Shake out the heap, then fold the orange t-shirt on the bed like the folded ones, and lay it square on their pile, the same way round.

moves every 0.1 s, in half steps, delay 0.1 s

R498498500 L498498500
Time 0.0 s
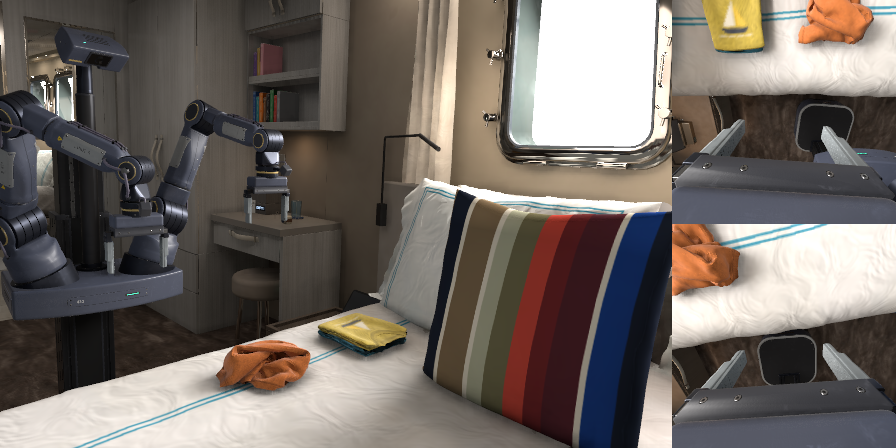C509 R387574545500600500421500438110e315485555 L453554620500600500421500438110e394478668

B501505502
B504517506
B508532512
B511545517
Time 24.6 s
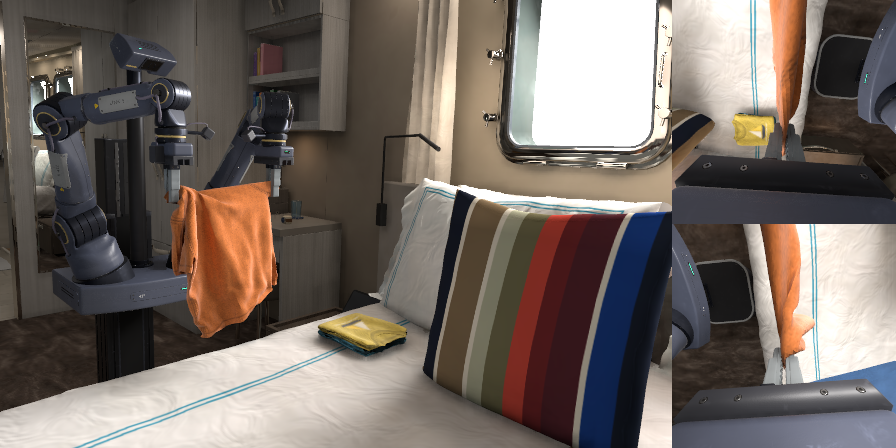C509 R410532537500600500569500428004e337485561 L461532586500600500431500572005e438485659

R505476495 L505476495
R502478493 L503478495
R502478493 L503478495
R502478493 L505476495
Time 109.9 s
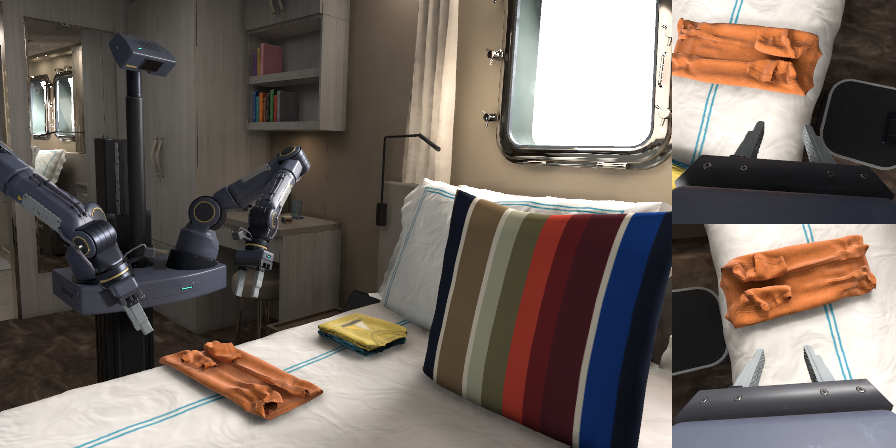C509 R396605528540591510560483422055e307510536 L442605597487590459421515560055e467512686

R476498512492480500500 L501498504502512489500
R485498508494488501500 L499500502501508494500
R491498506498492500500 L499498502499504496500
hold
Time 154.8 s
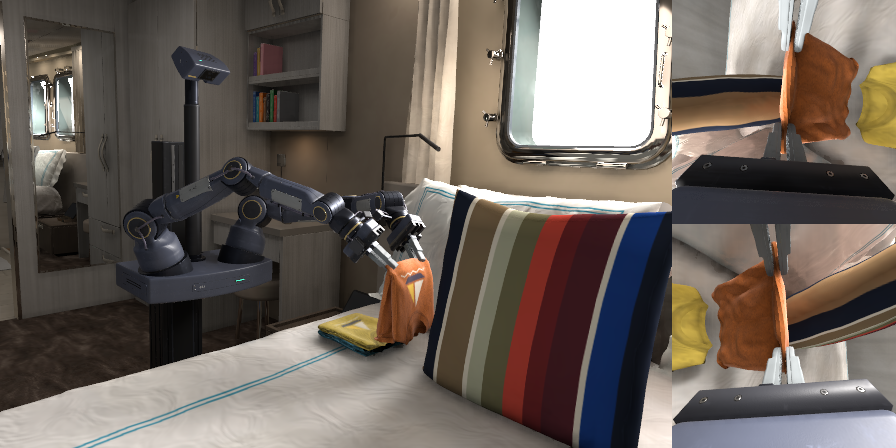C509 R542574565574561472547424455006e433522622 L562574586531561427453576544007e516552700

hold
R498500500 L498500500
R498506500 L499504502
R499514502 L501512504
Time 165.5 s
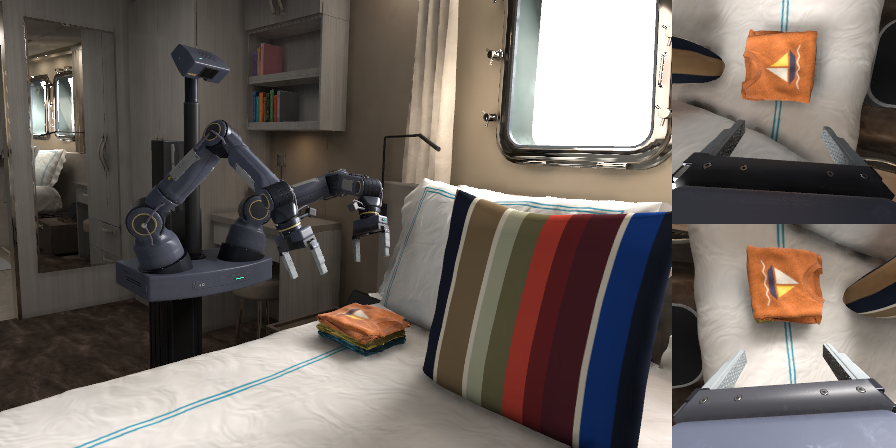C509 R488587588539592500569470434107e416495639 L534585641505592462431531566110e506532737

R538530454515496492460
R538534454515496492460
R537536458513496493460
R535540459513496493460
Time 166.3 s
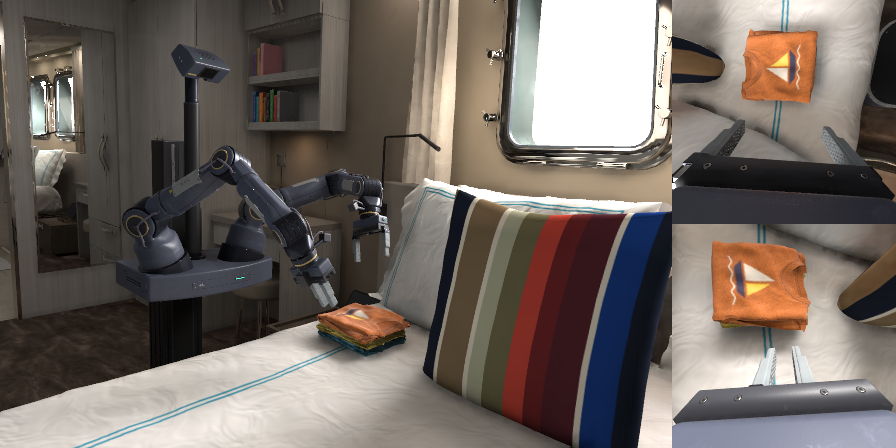C509 R502602571546587517570476433022e427514613 L534585641505592462431531566110e506532738

R523550476
R524552480
R525556486
R527556491
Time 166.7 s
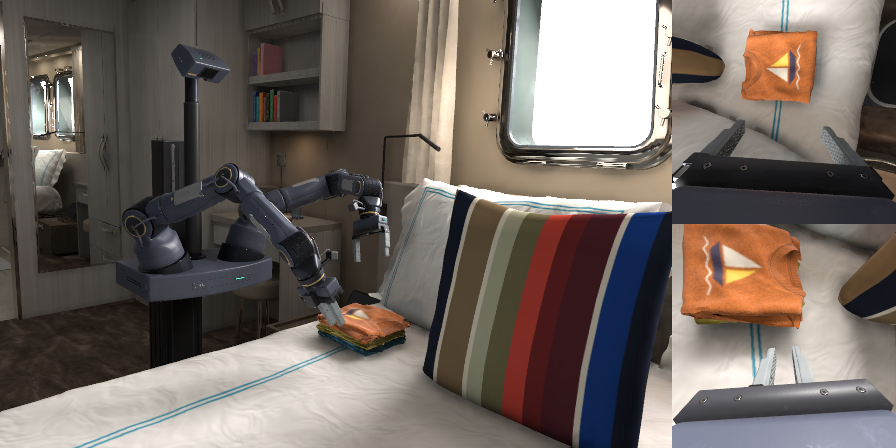C509 R508613566546587518570476433022e431526606 L534585641505592462431531566110e506532738

R523554494
R518544498
R510528500
R504514501
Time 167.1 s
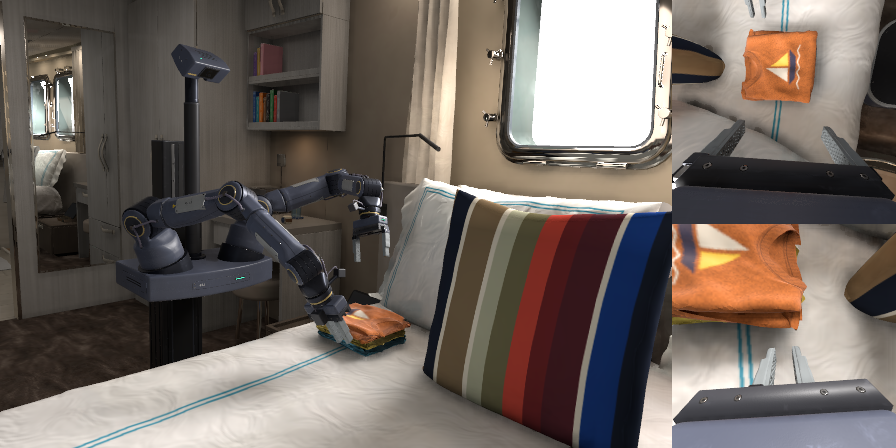C509 R513624565547587518570476433022e434538603 L534585641505592462431531566110e506532738

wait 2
R498498500
hold
R500498502
R501498504
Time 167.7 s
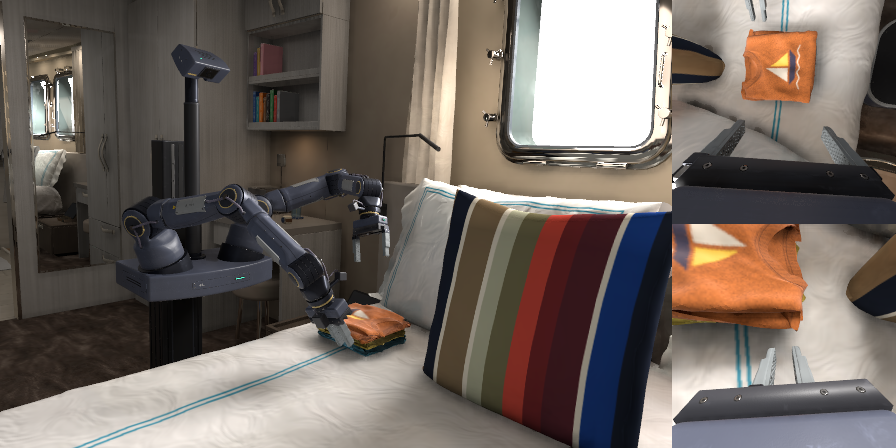C509 R513625565547587518570476433022e434540603 L534585641505592462431531566110e506532738

R504498507
R509500510
R513500513
R514500515
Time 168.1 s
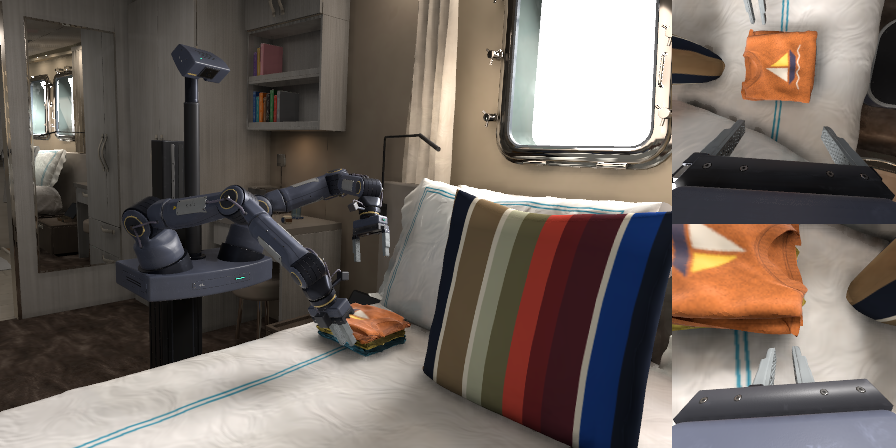C509 R515625566547587518570476433022e435541604 L534585641505592462431531566110e506532738

R512498518
R512498518
R514498517
R514498517
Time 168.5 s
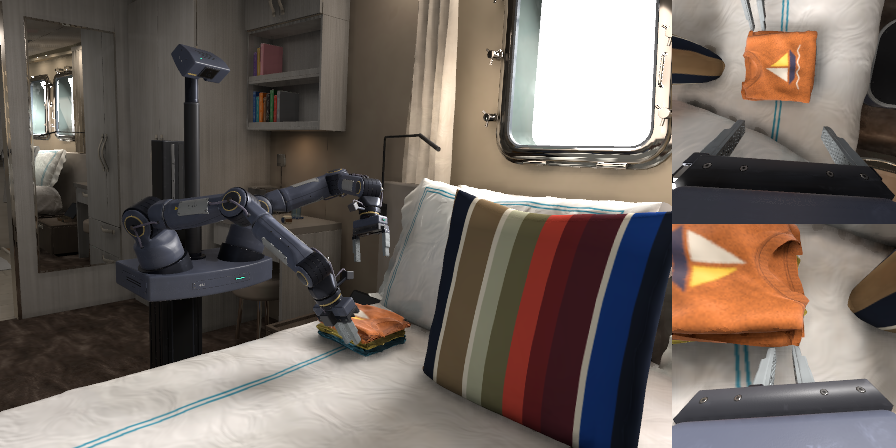C509 R518625570547587518570476433022e436542606 L534585641505592462431531566110e506532738

R512498518
R512496516
R512496514
R507498511
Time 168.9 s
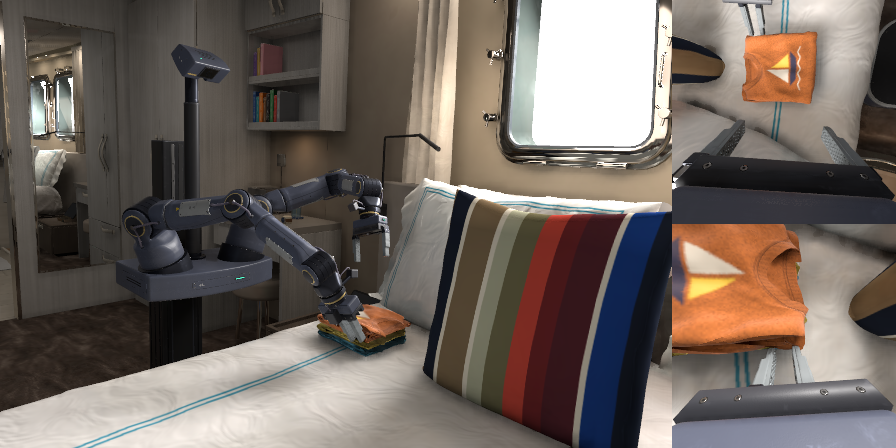C509 R521625573547587518570476433022e437544607 L534585641505592462431531566110e506532738

R501498506
R501500504
hold
hold
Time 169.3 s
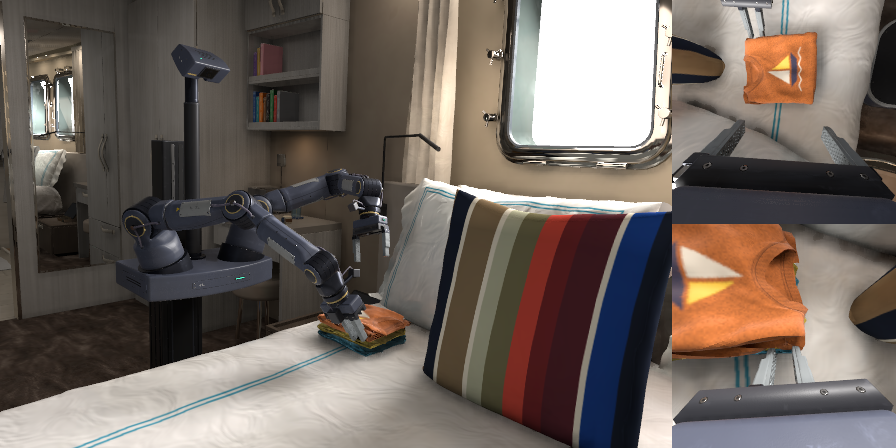C509 R523625574547587518570476433022e437544608 L534585641505592462431531566110e506532738

hold
R490496494
R485494487
R474488476
R463482468
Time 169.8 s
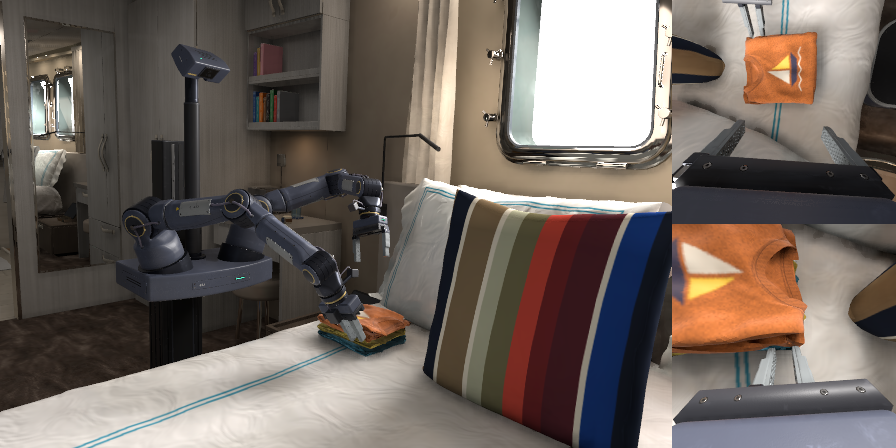C509 R522625573547587518570476433022e437544608 L534585641505592462431531566110e506532738

R455468468
R455456474
R453440483
R452434489
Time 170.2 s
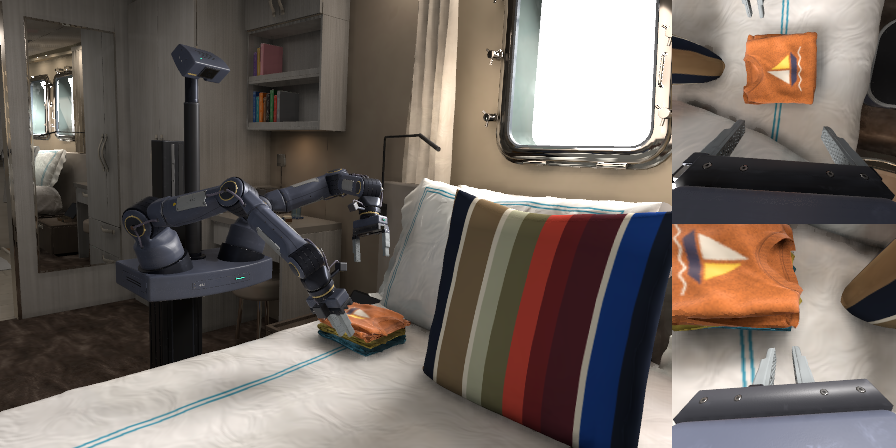C509 R512618567547586518570476433022e434535606 L534585641505592462431531566110e506532738

R452432495e472428505
R448434498
R446438499
R443444501499500502500
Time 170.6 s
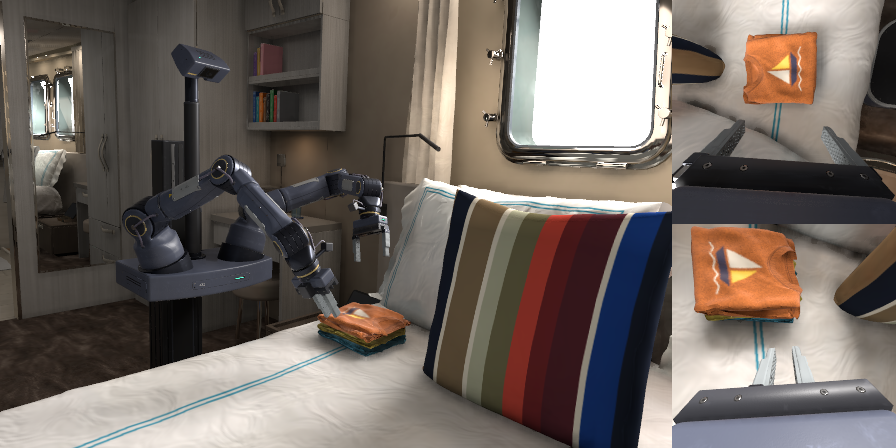C509 R503604566547586518570476433022e428520607 L534585641505592462431531566110e506531738

R439448504495500503500
R440450508495500505500
R437450511493502506500
R433454512491502506500
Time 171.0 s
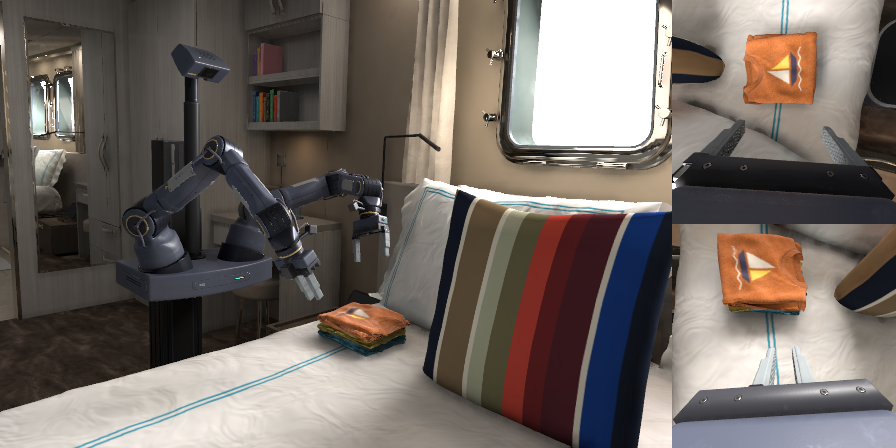C509 R491594567545588515570475433022e422507612 L534585641505592462431531566110e506531738

R438460515491502506500
R444468516493502506500
R462478511495502505500
R473486507
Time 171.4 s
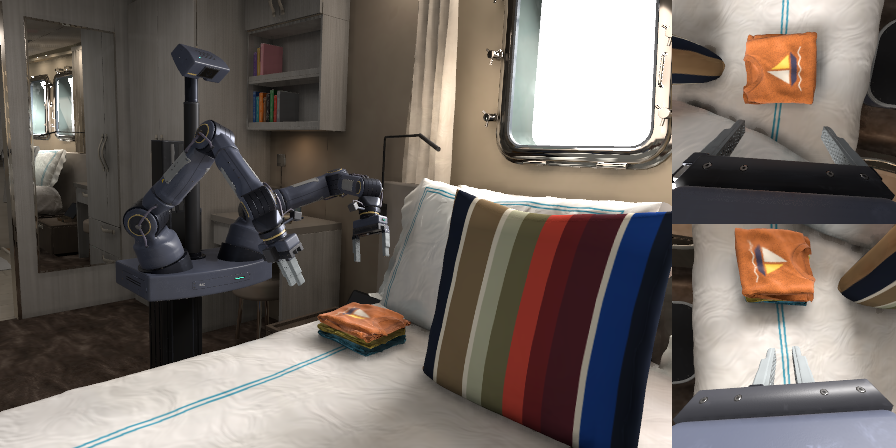C509 R479586570542590509570474433022e414496619 L534585641505592462431531566110e506531738

R486492503
hold
hold
hold
L505502495502500500460
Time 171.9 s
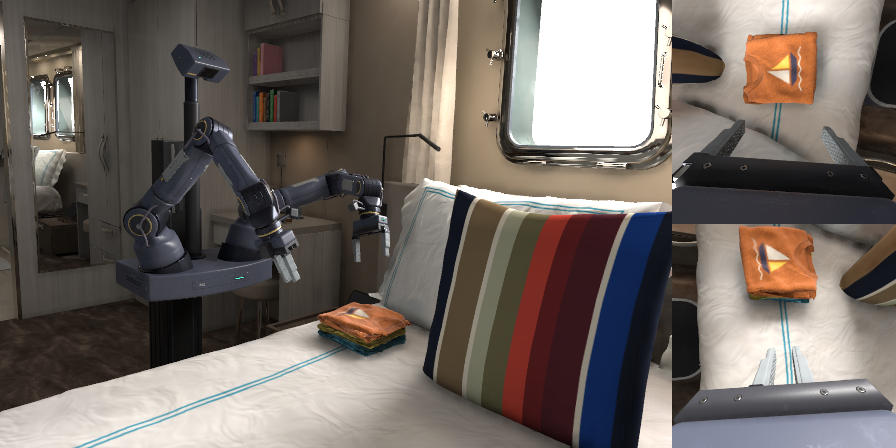C509 R477585570541591508570474433022e413494621 L534585641505592462431531566110e506531738

L513506487504500501460
L526516473506498501460e523520457
L539524464507498502500
L547532456509498502460
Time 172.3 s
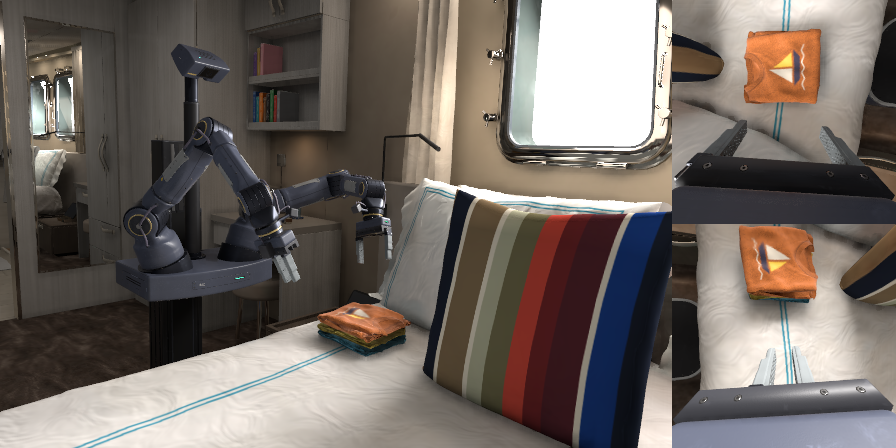C509 R477585570541591508570474433022e413494621 L536586639504593463431529566104e508533733

L548538453509498502460
L545542456508498500460
L543546459508500500460
L540548462506500499460e515542435
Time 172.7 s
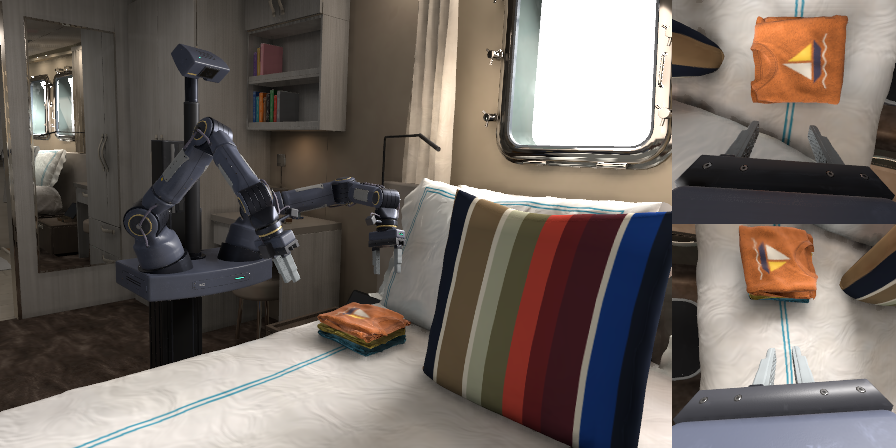C509 R477585570541591508570474433022e413494621 L545594630503595469430524567070e513539719

L535552465504498499500
L530554470502498500500
L526552471502500500468
L523560474
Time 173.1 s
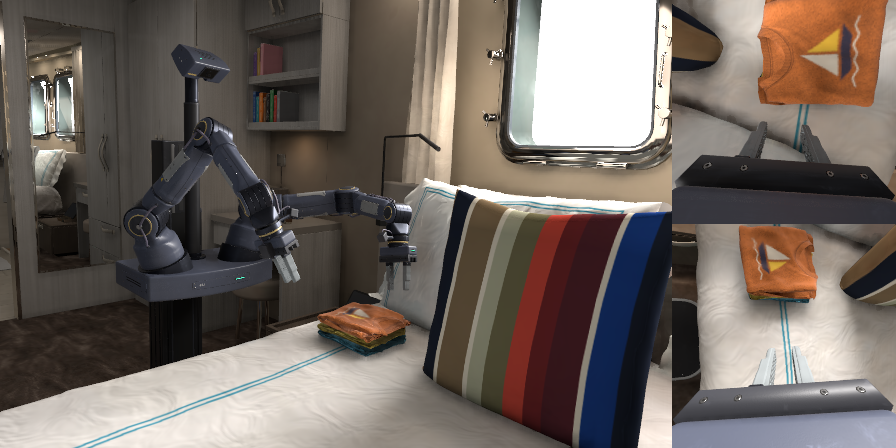C509 R477585570541591508570474433022e413494622 L554606622502596473429521567040e515546707

L521564476500500498500
L516566482
L511560485e500544473
L506544490e498536482
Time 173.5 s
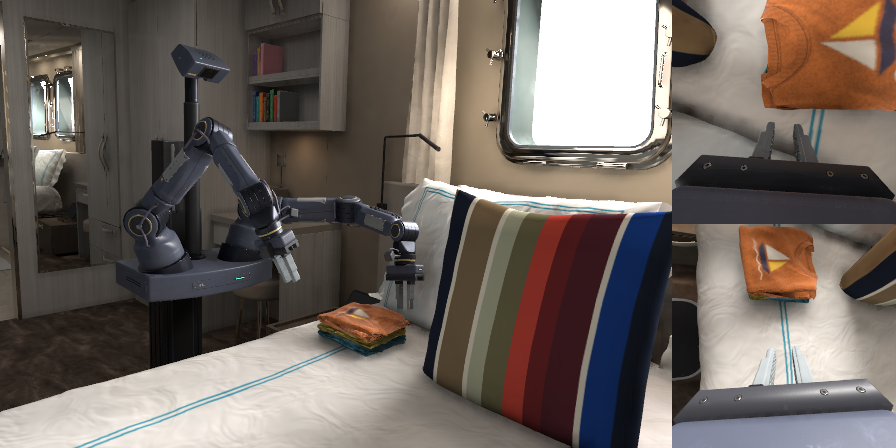C509 R477585570541591508570474433022e413494622 L559617617502596473429520568026e516554698

L503526495
L500514498
hold
R498500500
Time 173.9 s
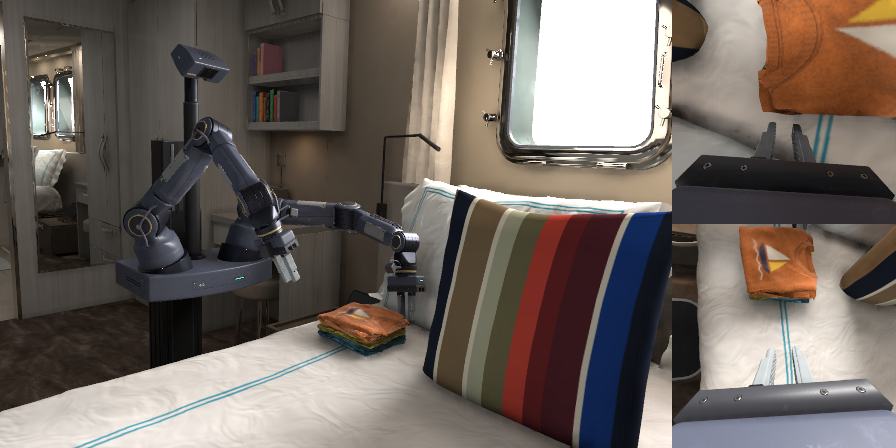C509 R477585570541591508570474433022e413494622 L560626615504597474429521568022e516559696

hold
hold
L496498499
L495500497
L492500494
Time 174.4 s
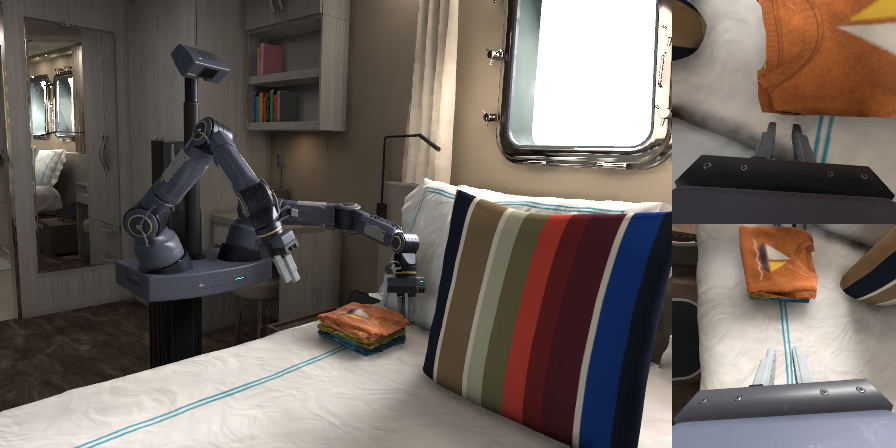C509 R477585570541591508570474433022e413494622 L560626615504597474429521568022e516559696

L487500491
L487500489
L487500489
L487500489
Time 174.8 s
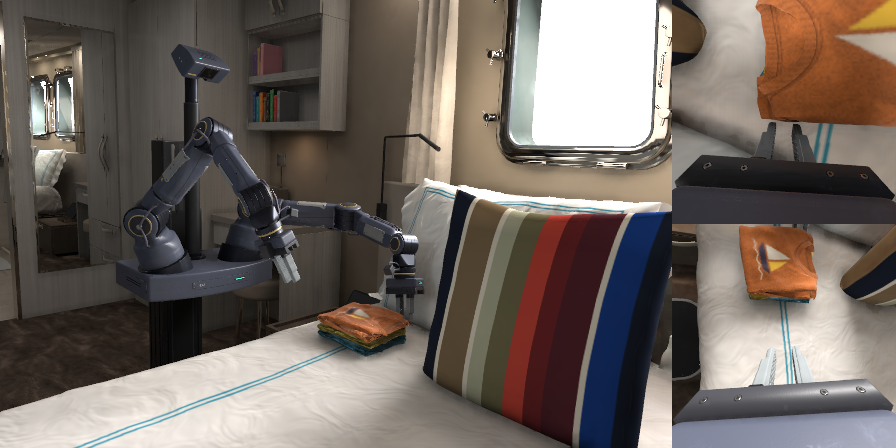C509 R477585571541591508570474433022e413494622 L559627613503596473429521568022e515559695

L487498489
L487498489
L487498489
L487498489
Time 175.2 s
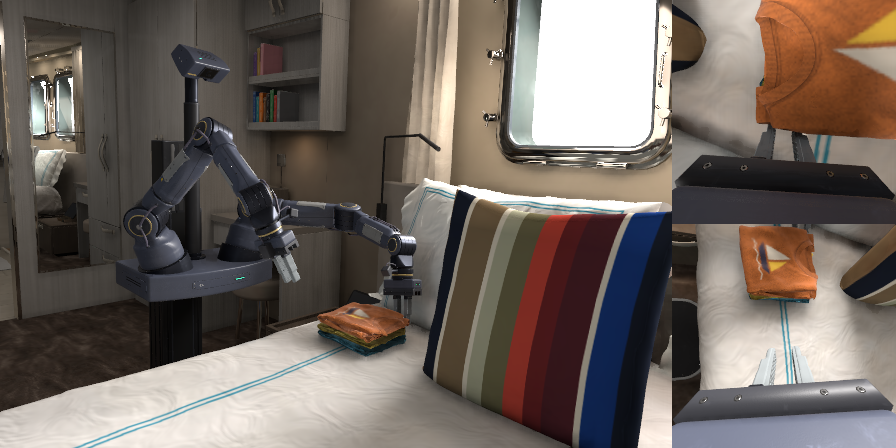C509 R477585571541591508570474433022e412494622 L556627611503596473429521568022e515559694

L487496489
L487496489
L487498491
L490498494
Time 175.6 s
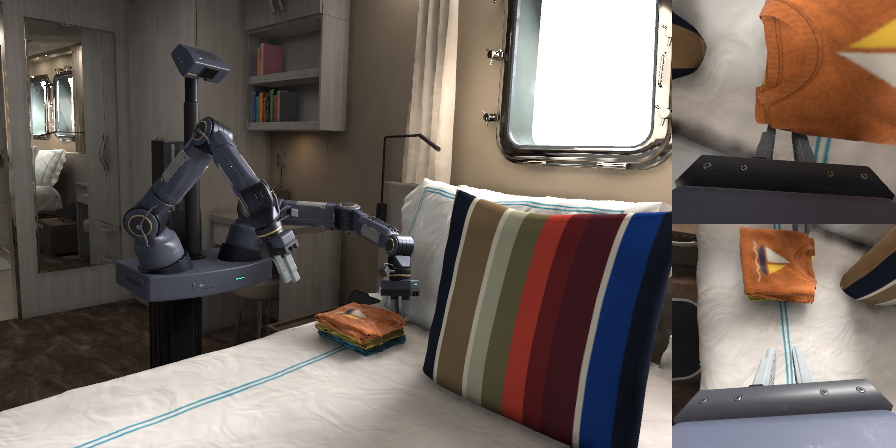C509 R477585571541591508570474433022e412494622 L555627609503596473429521568022e515559693

L493498496
hold
hold
hold
